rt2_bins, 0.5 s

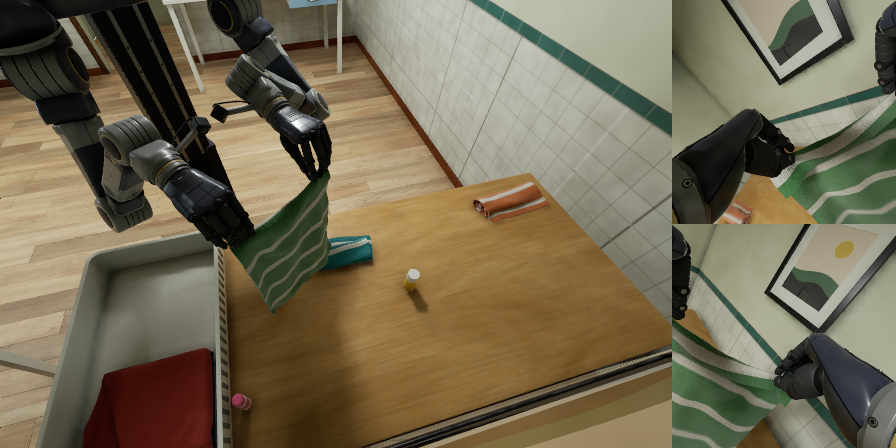R 541 -131 1303, 50 13 -86, 86 8 51, 0, tips 15 39 125, 21 53 126, 3 52 127, -13 47 122, -28 49 110. L 523 52 1302, 51 -4 -86, -86 -8 -51, 0, tips 16 -36 125, 22 -52 126, 4 -50 126, -12 -47 122, -28 -49 109. Base. Camera 872 -231 1733, -42 42 -80, 71 70 -1

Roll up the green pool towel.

0 88 151 128 128 127 115 254 128 128 128 128 128 128 128 128 128 128 128 128 128 128 128 99 153 128 128 126 114 255 128 128 128 128 128 128 128 128 128 128 128 128 128 128 128 128 128 128
